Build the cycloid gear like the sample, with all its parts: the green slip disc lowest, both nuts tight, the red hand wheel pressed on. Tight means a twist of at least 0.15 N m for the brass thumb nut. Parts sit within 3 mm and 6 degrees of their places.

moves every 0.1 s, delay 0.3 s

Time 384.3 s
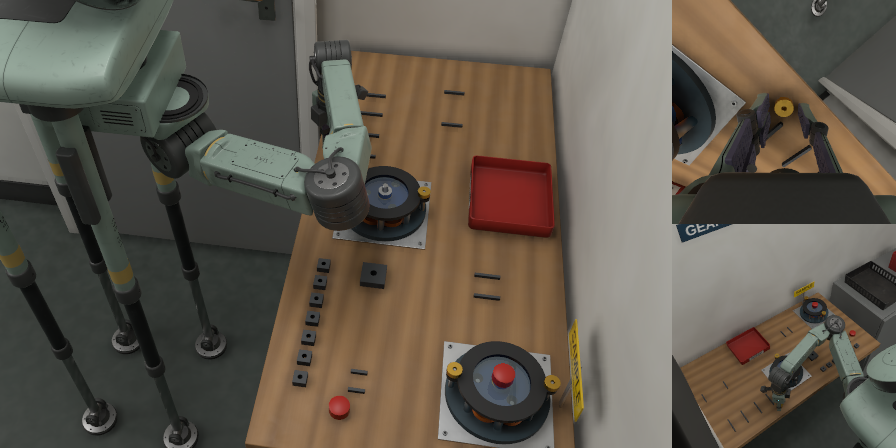C549 R495776550500600500441500581037e498715459

hold
R500500500500500500476
hold
hold
hold
hold
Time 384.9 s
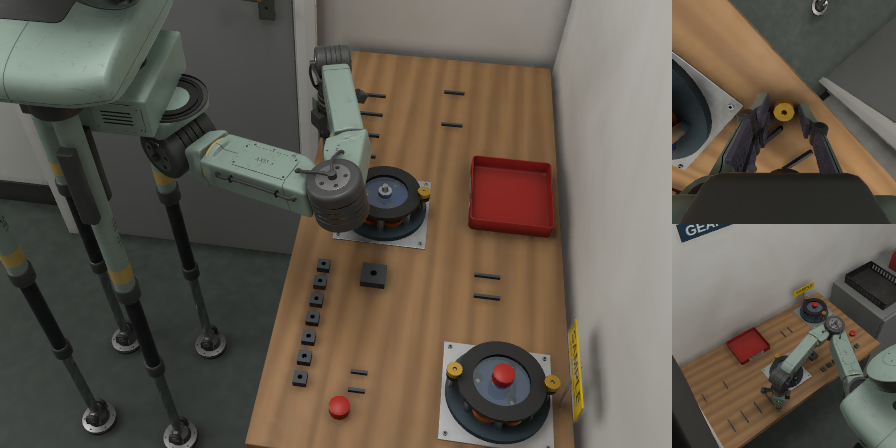C549 R495778550500600501441500581036e498716459

hold
hold
hold
R500499500
R500492500e500500500
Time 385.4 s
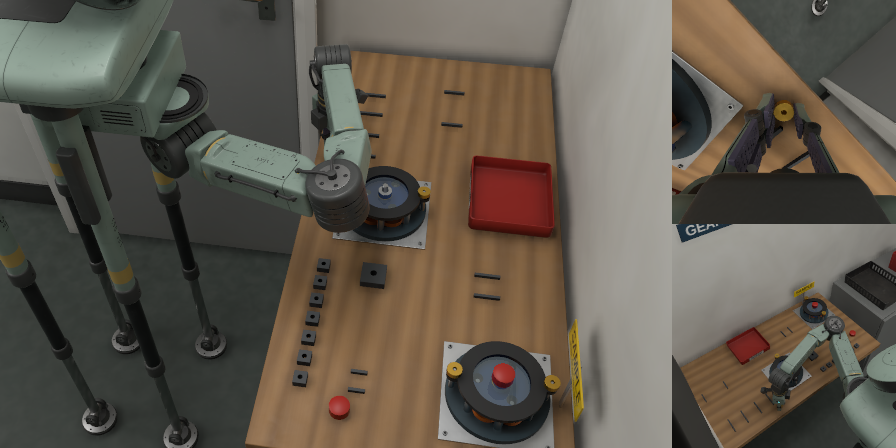C549 R495778550500600500441500581024e498716459

R500484500
R500482500
R500486500
R500492500
hold
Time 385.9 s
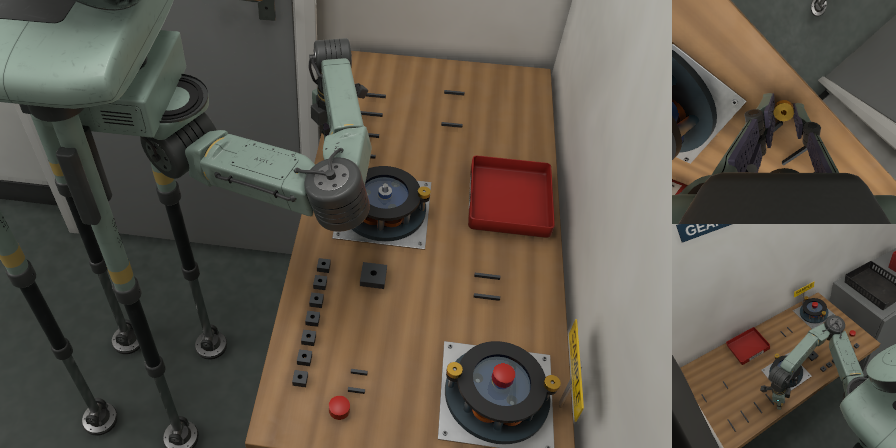C549 R495773550500600501441500581024e498715459

hold
hold
R500491500
R500481500
R501469497500498500500
R502462493500496501500
